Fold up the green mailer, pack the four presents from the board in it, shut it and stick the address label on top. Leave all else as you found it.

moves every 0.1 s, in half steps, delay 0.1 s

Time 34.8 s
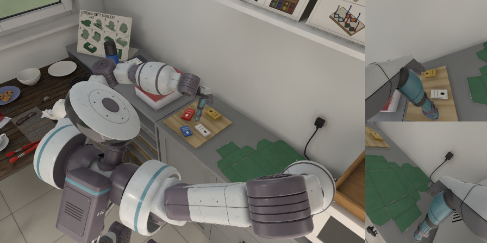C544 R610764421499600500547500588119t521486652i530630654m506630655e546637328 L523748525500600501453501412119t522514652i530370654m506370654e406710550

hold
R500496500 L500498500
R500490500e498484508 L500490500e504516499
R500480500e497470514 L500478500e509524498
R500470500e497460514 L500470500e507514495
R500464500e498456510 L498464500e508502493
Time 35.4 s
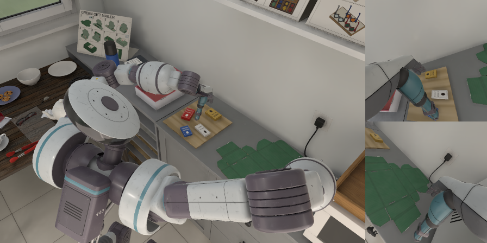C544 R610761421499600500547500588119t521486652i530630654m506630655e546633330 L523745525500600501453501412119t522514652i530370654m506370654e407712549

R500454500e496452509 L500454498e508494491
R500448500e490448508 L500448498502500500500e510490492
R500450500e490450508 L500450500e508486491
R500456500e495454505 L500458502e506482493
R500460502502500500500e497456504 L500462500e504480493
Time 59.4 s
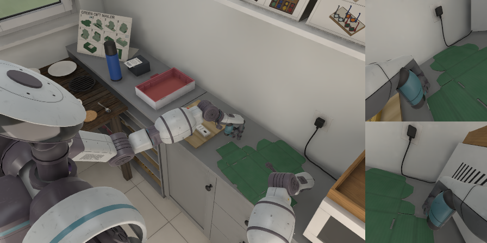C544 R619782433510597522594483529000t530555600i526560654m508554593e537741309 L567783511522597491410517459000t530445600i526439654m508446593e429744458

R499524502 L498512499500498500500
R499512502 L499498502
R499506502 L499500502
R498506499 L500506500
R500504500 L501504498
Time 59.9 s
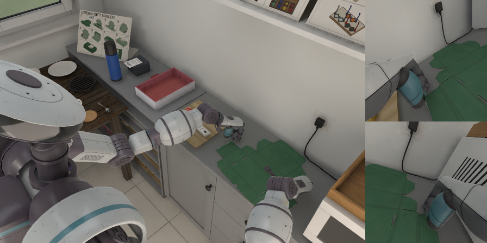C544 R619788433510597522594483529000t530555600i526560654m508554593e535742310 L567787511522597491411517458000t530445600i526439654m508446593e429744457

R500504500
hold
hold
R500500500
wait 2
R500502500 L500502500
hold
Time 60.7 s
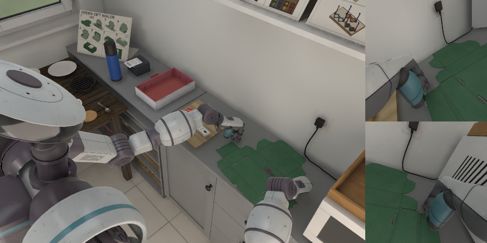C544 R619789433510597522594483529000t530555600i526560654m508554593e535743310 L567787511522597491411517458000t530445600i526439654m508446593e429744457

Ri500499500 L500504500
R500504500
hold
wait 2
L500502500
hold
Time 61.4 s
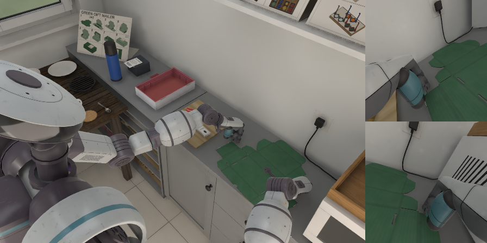C544 R619789433511597522594483529000t530554600i526559654m508554593e535743310 L567788511522597491411517458000t530445600i526439654m508446593e429744457

L501502498
L503502500
L503504500
hold
L500502500
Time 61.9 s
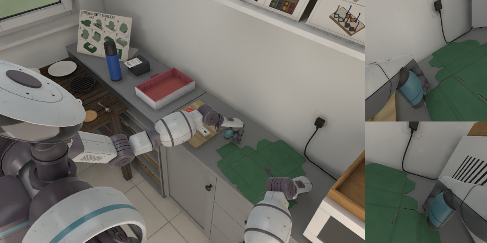C544 R619789433511597522594483529000t530554600i526559654m508554593e535743310 L567788511522597491411517458000t530445600i526439654m508446593e429744456

Ri500501500
Ri500501500
Ri500501500
Li500502499
R500502500 L497502500
R491502498500498500500i500502501 L490504497
R480502499497496500500 L478504492i499500500
R461502506497496500500 L459504489i499499500
R448502512500496500500i500499500 L447504489499496502500
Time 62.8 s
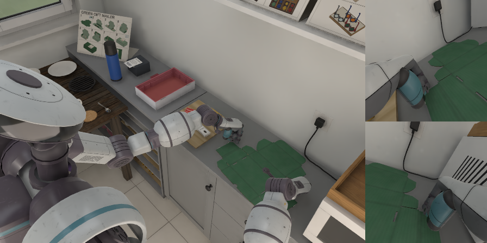C544 R617789432510597521594483531000t530554600i526561654m508554593e534743309 L565788510523597491411517458000t530445600i526440654m508446593e427746456

R448502512500494500500 L443504494499494502500
R457502508500494500500i500498499 L445506493499494502500i499499501
R464500506499494502500i500497499 L448506493500496500500i500505499
R465500504500494503500 L448506493500496500500
R462502505502494501500i500499500 L448506493499494502500i501508497
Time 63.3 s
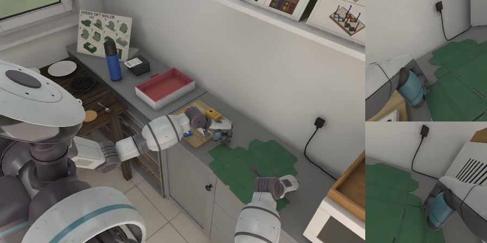C544 R605789434510597522592483535000t530555600i526561654m508554593e530746306 L551788507523597493413517454000t530445600i525436655m508446593e412752454

R462500505500494500500i500498499 L448506493499494502500
R463500503500494500500 L448506493499496502500i501505498
R465500504500494500500 L448506493499496502500
R463502503499494502500 L450506492499494502500
R463502503499494502500 L450506492499494502500i500503499
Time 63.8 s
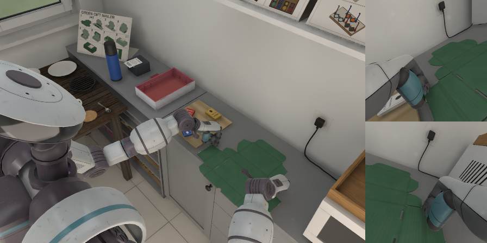C544 R595789435509597523590483540000t530554600i526559653m508554593e528748303 L537789506523597494415517450000t530445600i526444652m508446593e399757451

R463502503500494500500i499500500 L448508490499494502500
R467502501500496500500 L454508490i500502499
R480502502 L471508494500498503500i500501499
Ri500499500
Li500502499
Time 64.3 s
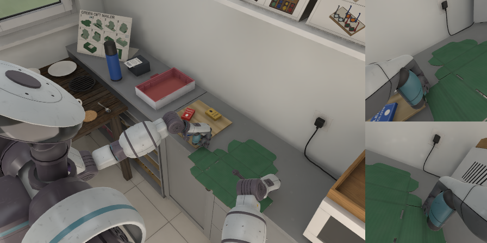C544 R587789435508597523589483543000t530554600i526560654m508554593e525750300 L526789503524597495417517446000t530445600i526444652m508446593e389759447

Li500501500
R502500501500496500500 L498502499i500501500
R502488501500482500500i500499500 L498486499498498499500i500503499
R504478501500468500500 L502466501497498497500
R507470498502464501500i500499500 L505454504494498498500i500501500
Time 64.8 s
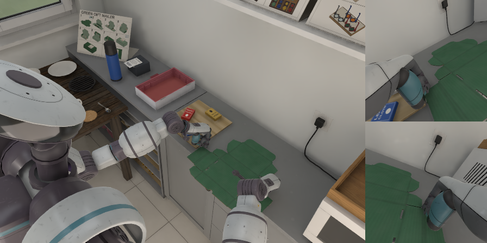C544 R586788436506597523586483548000t530555600i526559654m508554593e527748299 L526788503523597494418516446000t530445600i527445652m508446593e389760447

R504472498502464501500i499500500 L505460504493498496500i500498501
R499476502503468500500i500501500 L506478505490498497500i500498501
R492476504504474495500 L511490512487498494500i500498501
R479480506506482490500i500499500 L514496514485498493500
R468486510511490483500i500501500 L516500516485498493500
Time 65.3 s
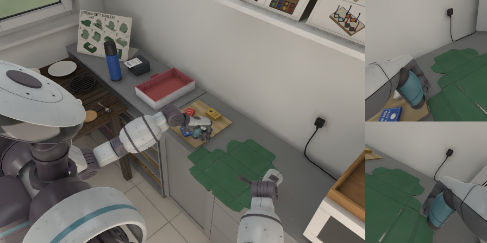C544 R586781436502597525568481571000t530554600i526560654m508554593e537739292 L528779505527595487419515443000t530446600i526441653m508446593e391758449

R454492514517502477500i500501500 L514500517484498491500
R447496516520510473500i500501500 L514502517482498490500
R442496519520512470500i500499500 L517502517482498490500
R443496518520514470500i500499500e387576510 L517504517482498490500
R445498519521516468500e372576518 L517504517482498490500
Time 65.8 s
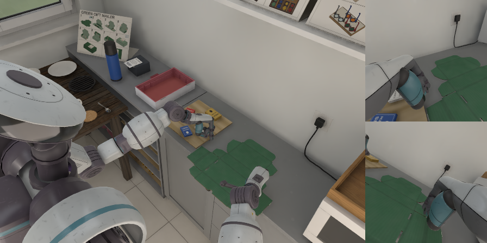C544 R576778440522590538562457566000t530555600i526560654m508554593e522750290 L532779508535590473421512439000t530446600i526441654m508446593e396757451

R445500519521514468500e356576528 L517506517482498490500
R445500519520514470500e343572538 L519504518482496490500
R445498519520514470500e332562547 L516504519484496491500
R450498518519514471500e331548554 L514504517485498493500
R456500515518514473500e332534563 L514504514485498493500
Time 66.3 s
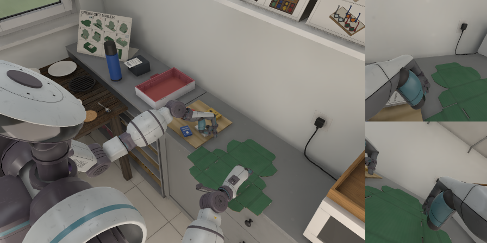C544 R563776445549573549555431548000t530555600i526560654m508554593e486768297 L537780513543581460424508436000t530446600i526441654m508446593e402755453

R460504513515512476500e352520561 L514506512485498493500
R461506512514510478500e396510543 L512504510488498493500
R466504513512510479500e459502518 L511502512490498494500
R464502514514510480500e513500498 L512506510488498495500
R460502519517512477500e550498490 L515504513487498494500
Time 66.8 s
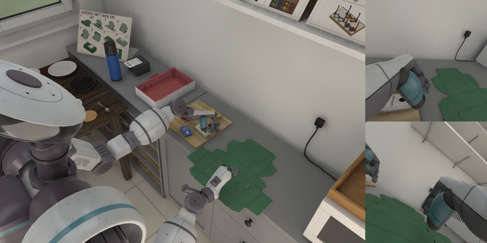C544 R553775449567554551543416533000t530555600i526560654m508554593e457773308 L541780516548572450425505434000t530446600i526441654m508446593e408753454

R456516521515510479500e565496497 L515508513485498493500
R456536528511506483500e570494510 L515508513485498493500
R467550527506504490500e560492519 L516514509487498494500
R484550516e534496518 L517522501490498494500
R496542505 L521528494494498495500
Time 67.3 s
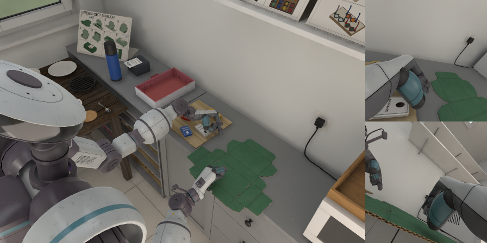C544 R542780455578536551531407520000t530555600i526560654m508554593e471772309 L545782518553562442426501433000t530446600i526441654m508446593e414751455

R497542500 L522538487494498498500
R500534500500500500500 L527530481494498498500
L531514469498500499500e510500495
R500506500t499500500 L539504457e498502499
L539502454e502504491
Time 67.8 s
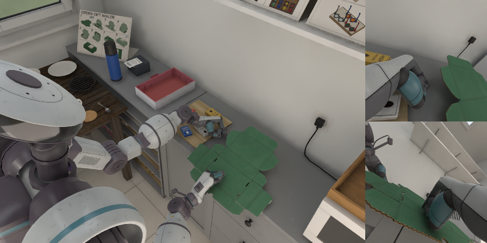C544 R542788455578536551530407519000t530555600i526561654m508554593e474772311 L552788514555557439426500433000t530446600i526441654m508446593e420751453

R503506503496500505500 L532504462
R507504504490500515500i501497499e500500494 L518500481
R507504504485500524500i501496499e506500490
R509504505482500527500e511498493
R508504506481500526500i500495498e515498497
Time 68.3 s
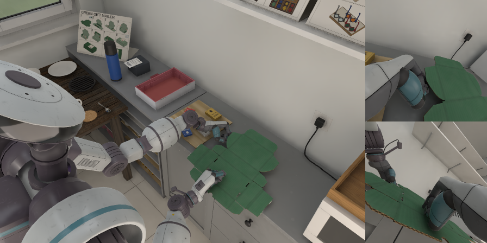C544 R542789456574546548539411525000t529555600i526562654m508554593e474772309 L559788506555557440426500433000t530446600i526441654m508446593e421751451

R509504505481500526500t501501500e523496501 L502500501
R509504505481500529500t501500500e531494503 Li499500500
R507502504481500529500i500496499e543492505
R505506504485500524500e540492505
R503508503491500514500i501496499
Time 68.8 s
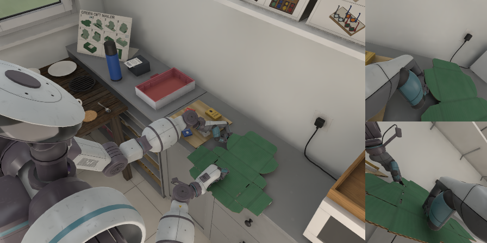C544 R543789456560569539559428537000t530555600i525562654m508554593e481770310 L558789506555557440426500433000t530446600i526440654m508446593e421751451

Ri501493498
Ri501492497
hold
Ri501491497
hold
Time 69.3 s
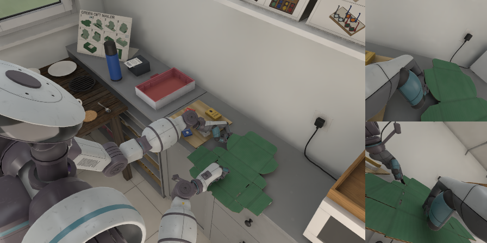C544 R543789456557574537562433539000t530555600i525562654m508554593e483770310 L558789506555557439426500433000t530446600i526440654m508446593e421752451

Li500502499
Ri501491497 L504500501
hold
Li500502499
Ri502491497 Li500501500
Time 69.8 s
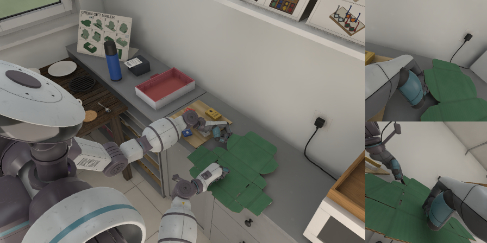C544 R543789457557574537562433539000t530554600i526561654m508554593e483770310 L559789506555557439426500433000t530445600i526442653m508446593e421751451

hold
R500516500 Li500502500
R500522500 L500500500i499500500
R500526500 Li500499500
R500532500i501490496 Li500499500
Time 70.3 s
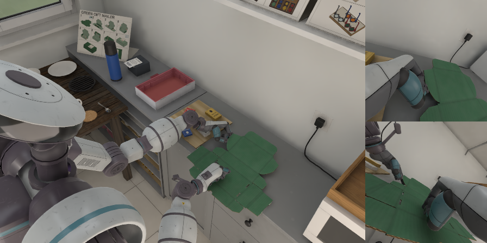C544 R543789456557574537562432539000t530554600i526561654m508554593e483770310 L559789506555557439426500433000t530445600i526442653m508446593e421751451

R500534500 Li500501500
R502536501 Li499500500
R504536501 Li500499500
Ri502487496 Li500501500
Ri503483494
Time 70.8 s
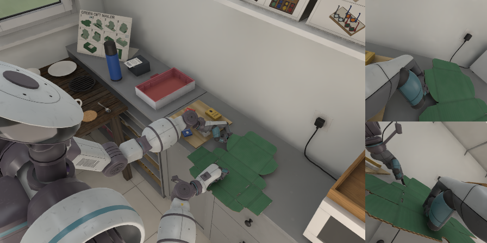C544 R542790456557573538562432539000t530555600i525565655m508554593e482770310 L558788506555557439426500433000t530446600i526440654m508446593e421751451

Ri502484495
Ri503482494 L503496503
R507538501i503482493 L497470495503500503500
R507540501i503481493 L487438484508502506500i500501500
L481432476512512502500
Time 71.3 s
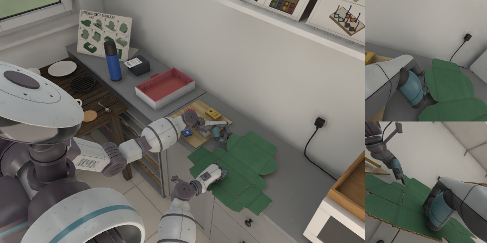C544 R542790456557573538562431538000t530555600i525564655m508554593e482770310 L558786505555558440426500432000t530446600i526440654m508446593e419752451

R506542502 L479444475512524495500
Ri504479492 L481462476512530489500
Ri504477491 L482470475513530485500
L479480472515528482500
Ri504477490 L479486472518526479500
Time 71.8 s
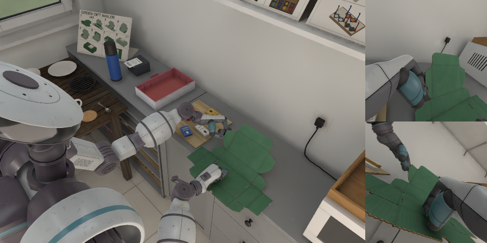C544 R542790456557572538562431538000t530555600i525564655m508554593e482770310 L551772498547563438415512448000t530446600i526440654m508446593e412753453

Ri504477490 L482496469518526481500
Ri503476489 L485502469519528484500i500503499
R506542502i505475489 L488514464518530491500
L492526457517530499500
L499536455515524510500t500498499i501505498
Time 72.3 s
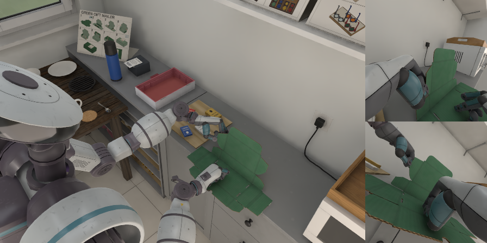C544 R542790456558572538562431538000t530555600i525564655m508554593e482770310 L544770490542568439409533474000t529446600i525438654m508446593e408754453

Ri505474489 L501538462512518523500
L496538471504510532500
Ri506473488 L490540478497504534500i501504499
L484542481491498529500t500501500i500503499
L483540483488492524500i500504499
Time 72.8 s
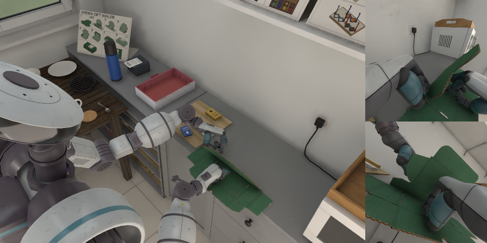C544 R543789457557572538562431538000t530554600i525562654m508554593e482770310 L540780479519578440402515489000t529444599i526442653m508446593e408752457

R503544500 L486532488493494515500i500501499
Ri506474488 L495526493498498509500i500501499
Rm500502502 L510516506498496509500
Ri506472487 L524504521495492512500i500501500
Ri506470486m500502502 L534496534497490513500
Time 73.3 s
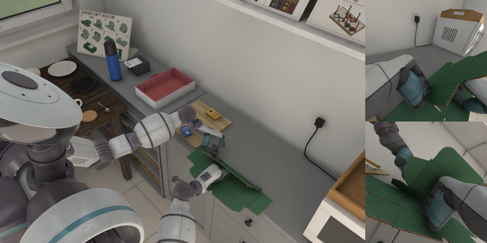C544 R542790456558572539562431538000t530554600i525563655m508553592e482770310 L538782478513576436401502483000t529447600i526442653m508446593e408751457

Rm500502501 L538490542497488516500
Ri507470486m500501500 L538496545496484520500
Rm500499499 L532510545496482523500
L519516545495482525500
L504516545497480526500i500499500
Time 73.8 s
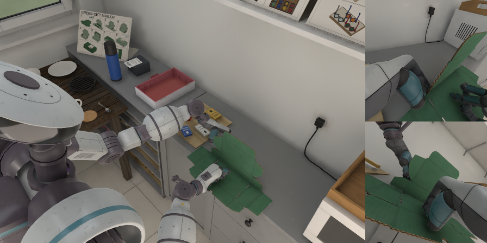C544 R543789457558572538562431538000t530554600i526561654m508555593e482770310 L546782487508575434405485471000t529446600i526441654m508446593e418744463

Ri506472486 L488516545498480524500
L478516542499480523500
L484510528500486516500
Ri506472486
hold
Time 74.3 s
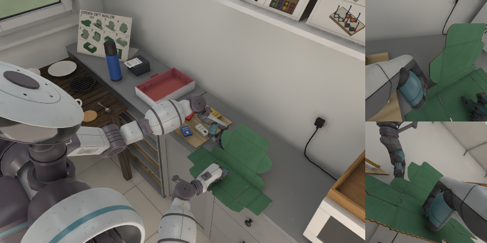C544 R543789457558572538562431538000t530554600i526560654m508554593e483770310 L543784497504574433417466457000t529446600i526441653m508446593e420740467

hold
hold
hold
Ri506471485 L503508505
L503512505
hold
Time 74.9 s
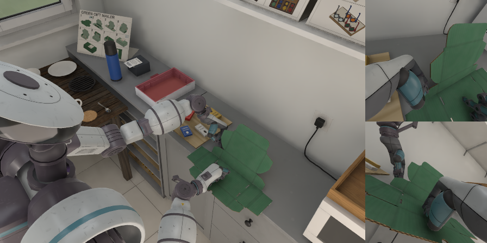C544 R543789457557572538562431538000t530554600i526560654m508554593e483770310 L543784497504574433417466456000t529446600i526441653m508446593e420740467

hold
hold
L487508497
L471508491500500500500
L464502483506494492500
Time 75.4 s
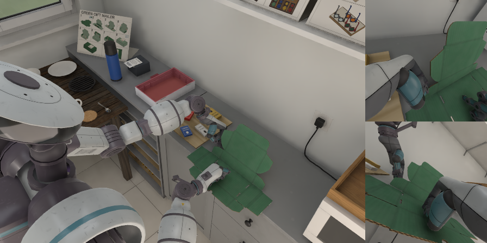C544 R543789457557572538562431538000t530554600i526560654m508554593e483770310 L541785497504575433417466456000t529446600i526441653m508446593e419741467

L469494474513486485500
L473494467517480480500i500498501
L481494460518480479500
L489498457515482482500
L497502453513484485500i500501500
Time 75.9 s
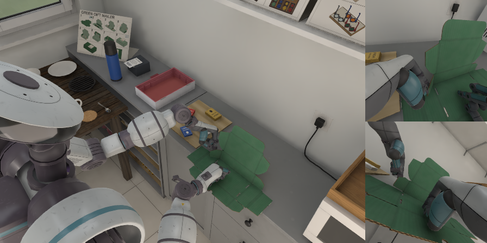C544 R543789457557572538562431538000t530554600i526560654m508554593e483770310 L534783489525581447420486441000t529446600i526439654m508446593e398752459

L506510453513486485500
L513514456514486483500i500502499
L518516463515482482500
L520516470518480479500i500503499
L521516478519478477500i500502500
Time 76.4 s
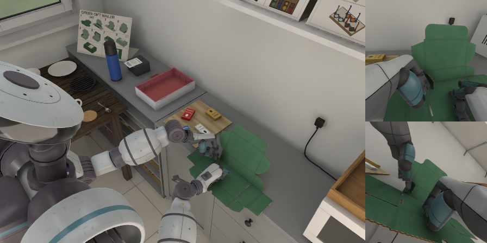C544 R543789457557572538562431538000t530554600i526560654m508554593e483770310 L536784478545582463430507429000t529446600i526441653m508446593e388762443

L520516486522478477500
L522516490522476477500i499499500e500528413
L522516492521478478500e498520431
L515512497513486485500e502510457
L507508501504496495500i499499500
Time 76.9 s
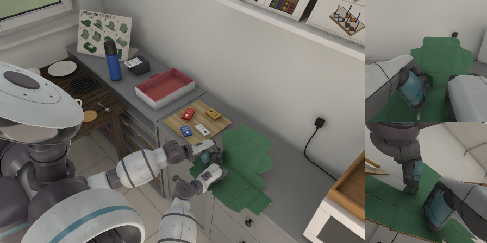C544 R543789457557572538562431538000t530554600i526560654m508554593e483770310 L541785475565575488448533421000t529446600i526441653m508446593e387769421

L490498515494506508500
L472490524487514515500i499498501
L464486533493516515500
L465490536501514511500
Ri506472485 L465494536509512505500i500501500
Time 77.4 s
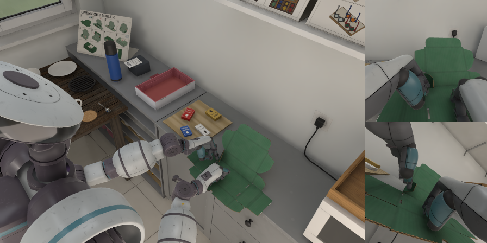C544 R543789457558572538562431538000t530554600i526560654m508554593e483770310 L535783479558579481440526425000t529446600i526440654m508446593e381765433

L460494532516512500500i500501500
L442496516518512497500
L432494503515512494500
L454498498508508496500
L486502501
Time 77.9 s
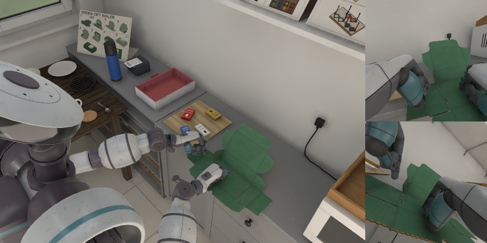C544 R543789457557572538562431538000t530554600i526560654m508554593e483770310 L521780483558580486433537436000t529446600i526440654m508446593e364758444

L503506503500502500500
hold
Ri507471485
Ri507471484
Le491484529
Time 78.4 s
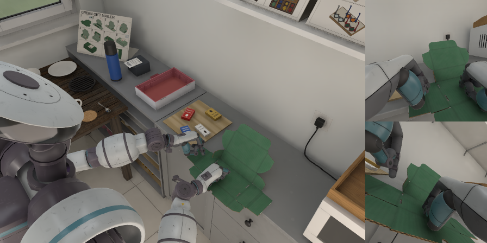C544 R543789457557572538562431538000t530554600i526560654m508554593e483770310 L520780483558580486433538437000t529446600i526440654m508446593e361757445

Ri507470485 Le485466555
Ri507469484 Le484458562
Ri507470484 Le485456561
Ri507471485 Le488456561
L502506504e492456559
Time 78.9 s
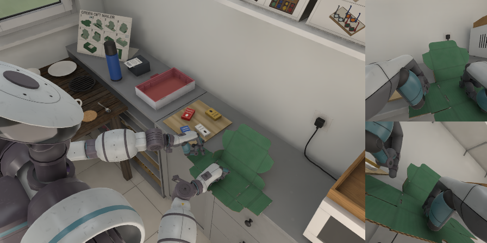C544 R543789457558572538562431538000t530554600i526559654m508554593e483770310 L520780483558580487433538437000t529446600i526440654m508446593e358749457

Le495454556
Le497454553
Le500454550
Le504456548
Le505454546
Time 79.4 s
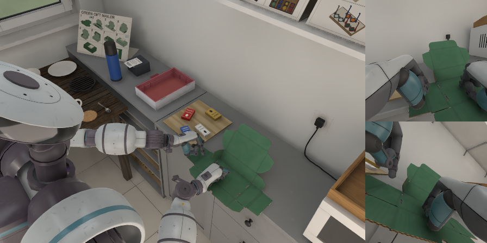C544 R543789457558572538562431538000t530554600i526559654m508554593e483770310 L520780483558580487433538436000t529446600i526440654m508446593e356738471

Le507454545
Le508454543
Le509456542
R500534500493498505500 L502504501500500500500e505470528
R502510501490500505500 L497506497501496498500e493500499
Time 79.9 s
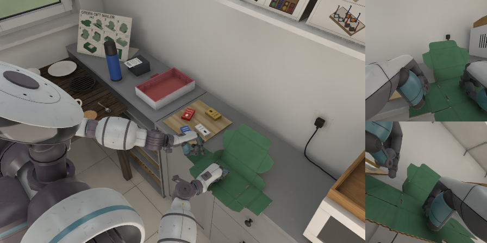C544 R543789457557573538562431538000t530554600i526559654m508554593e483770310 L520780483559580487433539436000t529446600i526440654m508446593e358726482

R504486501488494505500i506472485 L494504492502494494500e484524476
R507466501486482507500 L491502489504492493500e480532465
R508460499488472505500i506478486 L488502487506492492500e481532460
R507474498492472504500i500499500 L487504484506492492500
R504496495492474504500i498507504 L486512486504492493500
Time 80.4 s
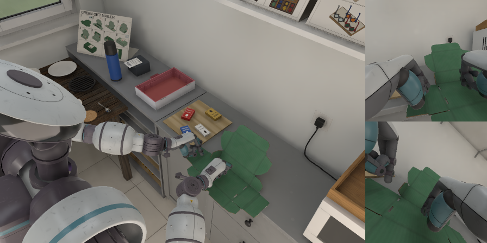C544 R545782457550578538558437553000t530552601i529543646m508554593e492767308 L518779481564577494439545434000t529446600i526440654m508446593e355730478

R504504495490474505500i498509504 L486512488504490493500
R507502498490472505500i499505502 L488510490504490493500
R507504498490470505500i500503501 L488510487505492494500
R505504497492466506500e597446469 L489508485505492494500
R508502496492464506500i499502501 L489508485505492494500
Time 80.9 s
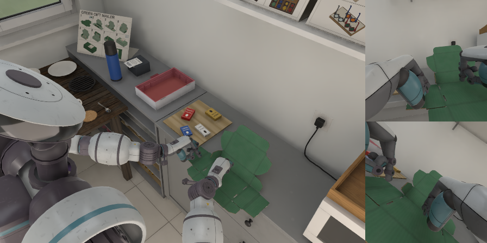C544 R546781457538582543544444570000t530553600i527557653m508554593e510759300 L515779479569572502448552432000t529446600i526440654m508446593e350739467

R510502495489462507500i499502501 L489510485504492493500
R510500498489462507500 L489508488504494493500
R510502498489462507500 L490508487505494494500
R510502498488462508500 L489508485505492494500e491524458
R510500498488464508500 L488510480505494494500
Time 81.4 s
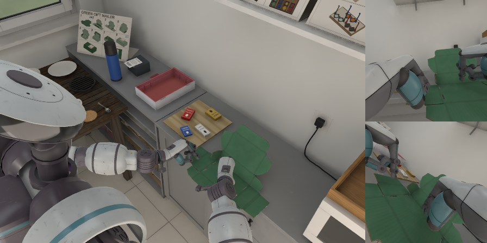C544 R547781457521587545519452586000t530554600i526560654m508554593e536740295 L513779476573567509456558431000t529446600i526440654m508446593e347747456

R510500498489466507500 L488508477505494494500
R507502498492468506500 L488510474505494494500
R507500498492472506500 L489508475505496494500
R506500500492476506500 L491508479505496497500
R506500500493480505500 L491508482505496497500
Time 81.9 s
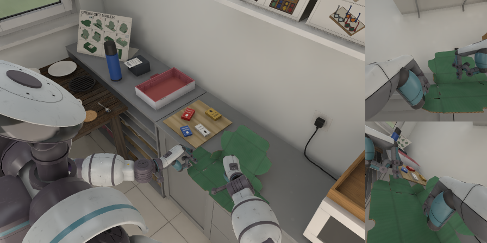C544 R548780457506591541496459591000t530554600i526560654m508554593e558713300 L510780471576563516463563432000t529446600i526440654m508446593e345753444

R504500501493480505500 L493508481504498495500
R502500501493480505500 L493508481503498497500
R503498503495482503500 L493506484503498497500e497508479
R502502501495484503500 L493506484503498497500e496506481
R504500501493484502500 L494506485503498497500
